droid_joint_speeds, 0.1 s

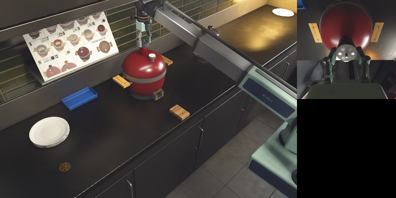R joints -7 106 234 234 0 -106 6, 935 114 334, 0 0 -100, 3 -100 0, 56. Torso joints 715. Base. Camera -44 955 1028, 56 -50 -65, -67 -75 0

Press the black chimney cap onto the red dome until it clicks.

[0.00, 0.00, 0.000, 0.000, 0.00, 0.00, 0.00, 0.52, 0.000, 0.000, 0.000, 0.00]
